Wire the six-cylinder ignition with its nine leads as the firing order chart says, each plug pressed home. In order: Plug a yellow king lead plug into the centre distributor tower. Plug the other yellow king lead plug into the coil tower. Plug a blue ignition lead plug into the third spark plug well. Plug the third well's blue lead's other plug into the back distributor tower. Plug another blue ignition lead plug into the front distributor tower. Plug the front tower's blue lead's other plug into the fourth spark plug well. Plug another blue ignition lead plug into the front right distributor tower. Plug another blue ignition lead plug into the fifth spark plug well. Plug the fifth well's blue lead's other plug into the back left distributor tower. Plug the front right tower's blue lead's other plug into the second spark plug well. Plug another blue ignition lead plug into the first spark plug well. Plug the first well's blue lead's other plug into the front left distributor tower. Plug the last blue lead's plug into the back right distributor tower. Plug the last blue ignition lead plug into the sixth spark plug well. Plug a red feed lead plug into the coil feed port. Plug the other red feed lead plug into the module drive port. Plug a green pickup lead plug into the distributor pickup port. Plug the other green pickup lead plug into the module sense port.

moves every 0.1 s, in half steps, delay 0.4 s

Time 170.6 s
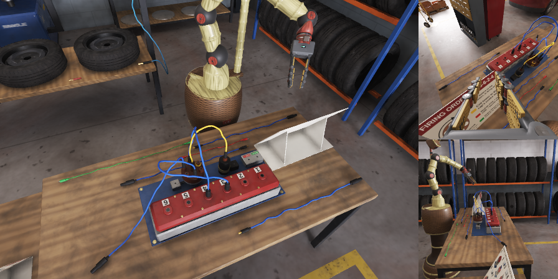C548 R606654477487569429402501520035e524570567

B503543500
B503539500
B502536500
B502531500
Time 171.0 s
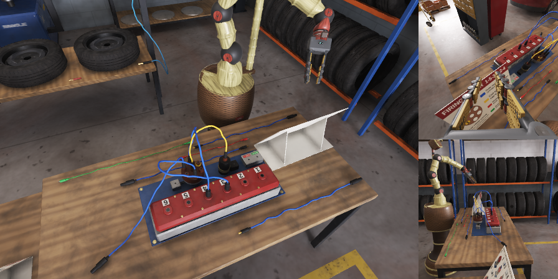C548 R626654486487569429402501520035e545570576

B502527500
B502522500
B501518500
B501513500
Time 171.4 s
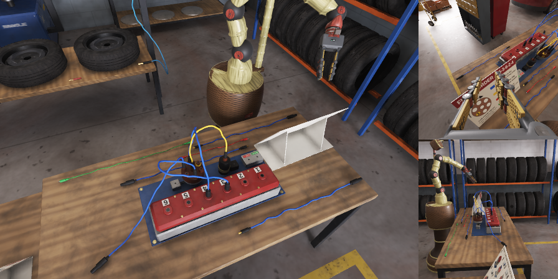C548 R642654493487569429402501519035e560570583

B500509500
hold
hold
hold
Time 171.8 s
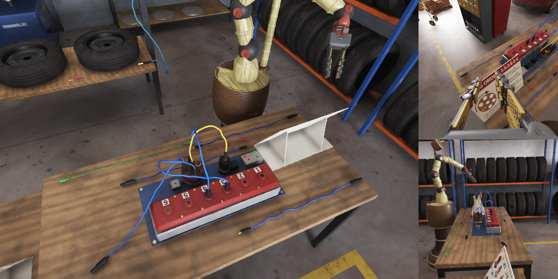C548 R651654497487569429402501519035e569570587

hold
hold
hold
hold
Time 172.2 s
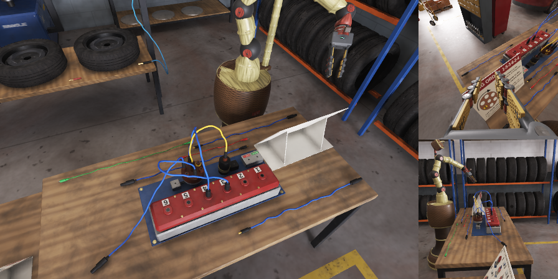C548 R652654498487569429402501519035e571570588

hold
R505512484
R518530464
R532552444503504499500
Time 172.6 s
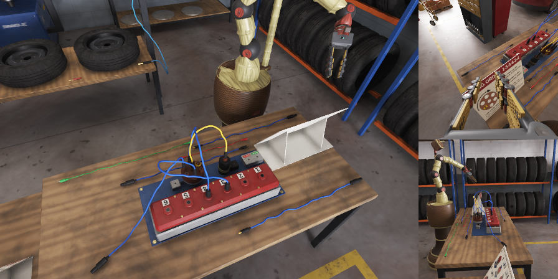C548 R653654498487569429402501519035e571570588

R540560431506506499500
R540566424511510498500
R538566422515512495500
R535562425523520491500
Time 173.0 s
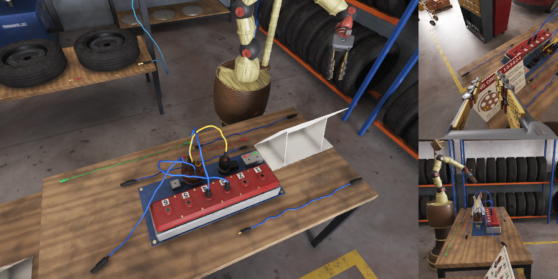C548 R654657495487569429402501520035e575571586

R532560425529526488500
R532560425534532484500
R532562425536534481500
R532562425533532479500
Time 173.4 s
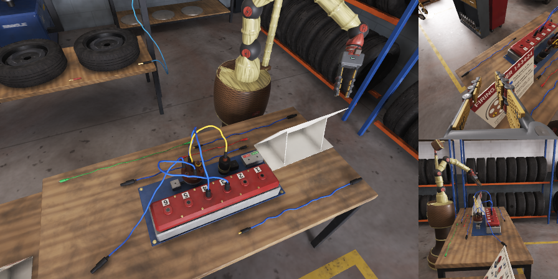C548 R663671480482575436404500527035e593576574

R530566424530528479500
R530568424526524479500
R533570424523524479500
R532570425521524478500
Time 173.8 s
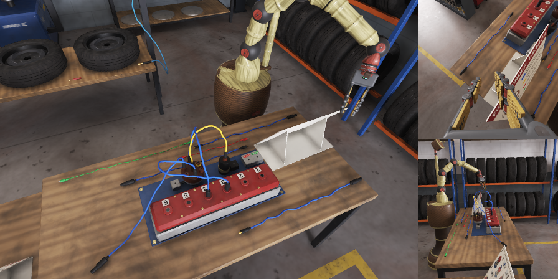C548 R671684464478589460412500548035e609585554

R531572427521524478500
R530574429521524475500
R529578430520526473500
R528582435520528470500
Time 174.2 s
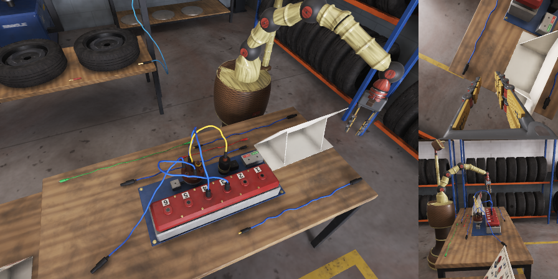C548 R678699448486597483423500564035e618599534

R526584438521530468500
R524588444519530467500
R523590450515528467500
R517586463510522473500
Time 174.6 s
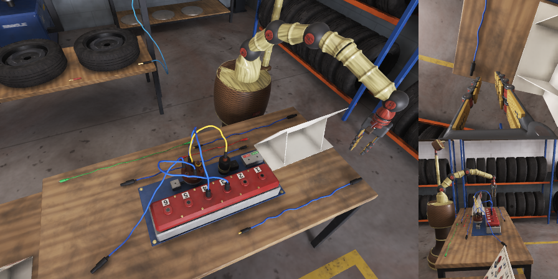C548 R685715433500600501436499577035e622620514

R510578478506516483500
R505560492502508489500
R501542498499504494500
R497518501
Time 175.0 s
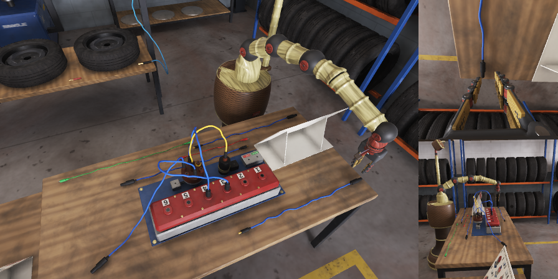C548 R690734420522597513454499589035e621642500

hold
hold
hold
hold
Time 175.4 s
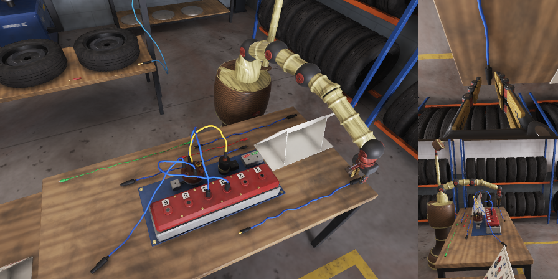C548 R692748417531594514460499592035e619654496

hold
R497496505
R497496508
hold
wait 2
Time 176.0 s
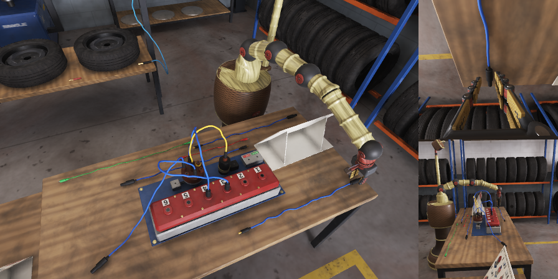C548 R692749417531594513461500592035e619654496

hold
R493500503
R492504502
R492506502
R492506502500498500500
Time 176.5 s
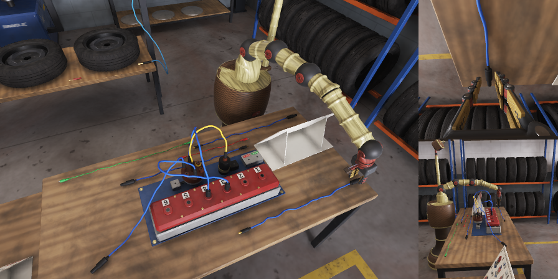C548 R692749417531594513461500592035e619653496

R492506502
R492508502
R493508503
R493508503
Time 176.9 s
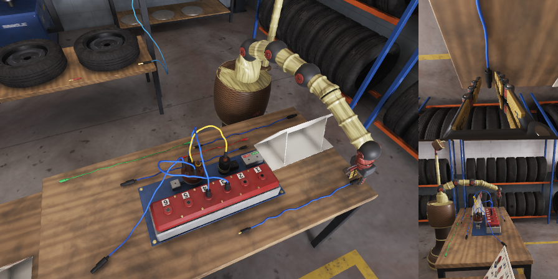C548 R692751417531594513461500592035e619654496

R492506502501498498500
R492506502
R497504505
R503504507
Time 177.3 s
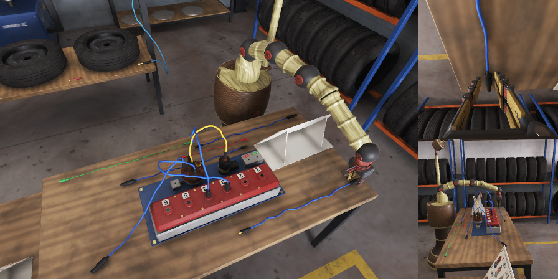C548 R691753417531594514460500592035e619656495

R505504508
R503506507
R504506505
R504506505
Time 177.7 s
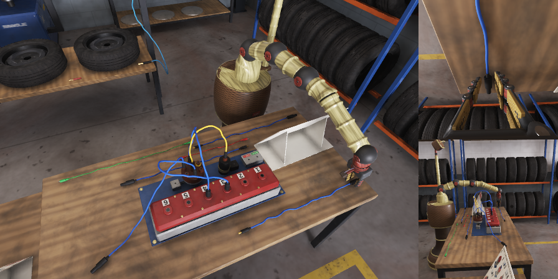C548 R690755417531594515459499591035e619657495

R503504507
R495496504
hold
hold
